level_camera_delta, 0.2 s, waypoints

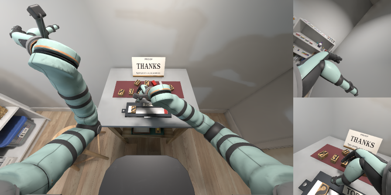R -51 431 298, -53 85 0, 2 1 100, 34, tips 12 8 104, 12 71 106, 6 37 62. L -334 131 343, -21 3 98, 98 0 21, 81, tips 13 10 103, 18 -89 104, 3 -89 105. Base. Head 0 45. Camera 500, 0 83 56, 100 0 0

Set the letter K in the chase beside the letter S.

R519498558499503441501t500500500i500500500m500500500 L499500499500500500500 B500500501 E505500
